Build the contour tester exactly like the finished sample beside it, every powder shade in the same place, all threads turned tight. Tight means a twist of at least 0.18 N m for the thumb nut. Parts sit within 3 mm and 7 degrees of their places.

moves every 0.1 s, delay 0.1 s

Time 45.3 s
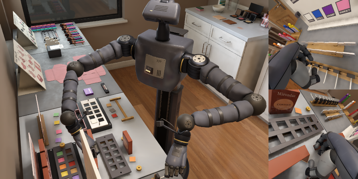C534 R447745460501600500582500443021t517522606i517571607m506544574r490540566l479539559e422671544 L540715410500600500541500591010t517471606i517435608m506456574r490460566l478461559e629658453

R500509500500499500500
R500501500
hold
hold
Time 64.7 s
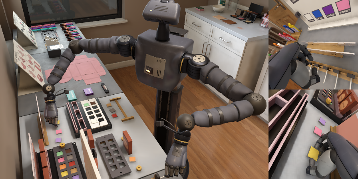C534 R384756529500600500525500403016t517525606i517568607m506544565r490540559l479540553e411662604 L540715410500600500541500591010t517471606i517435608m506456574r490460566l478461559e629657453

R515469501500497500500t500504499r500501499
R528463503500497500500
R539468504500497500500
R546477504500496500500
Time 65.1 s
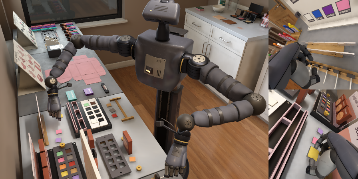C534 R393742530500600500528500404017t517525606i518568607m506545565r490541558l478541552e413657612 L540715410500600500541500591010t517471606i517435608m506456574r490460566l478461559e629657453

R550485504500496500500
R551490504500496500500
R552496504500496499500
R552501504500496499500
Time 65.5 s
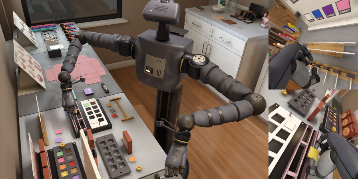C534 R415736532499600500534500406017t517525606i518568607m506545565r490541558l478541552e417654623 L540715410500600500541500591010t517471606i517435608m506456574r490460566l478461559e629657453

R550509504500497499500
R545516503500497500500
R531521502500497500500
R515521501e493502489
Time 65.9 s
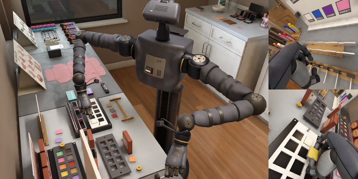C534 R436741533499600500539500408017t517525606i518568607m506545565r490541558l478541552e418655624 L540715410500600500541500591010t517471606i517435608m506456574r490460566l478461559e629657453

R505514501500499499500
hold
hold
R500499500
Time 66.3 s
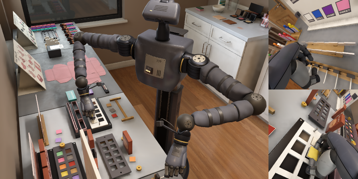C534 R438746534500600500540500408017t517525606i518568607m506545565r490541558l478541552e416655621 L540715410500600500541500591010t517471606i517435608m506456574r490460566l478461559e629657453

hold
hold
R499500499
hold
hold
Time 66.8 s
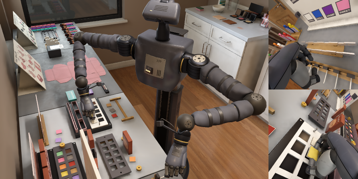C534 R438746533500600500540500408017t517525606i518568607m506545565r490541558l478541552e416655621 L540715410500600500541500591010t517471606i517435608m506456574r490460566l478461559e629657453

hold
R500501501500502501500
R499503501
R500503501500502500500
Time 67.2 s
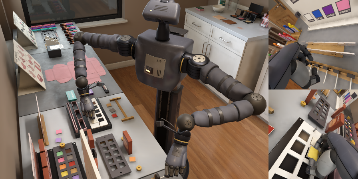C534 R438747533499600500539500408017t517525606i518568607m506545565r490541558l478541552e416655621 L540715410500600500541500591010t517471606i517435608m506456574r490460566l478461559e629657453

R500503500
R500502500500500500500
hold
hold
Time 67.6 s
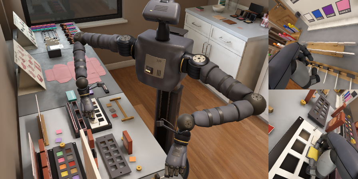C534 R438748533499600500538500407017t517525606i518568607m506545565r490541558l478541552e416656620 L540715410500600500541500591010t517471606i517435608m506456574r490460566l478461559e629657453

hold
hold
R501501501
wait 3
Rt501502500i500498500
Rt501500500i500499500
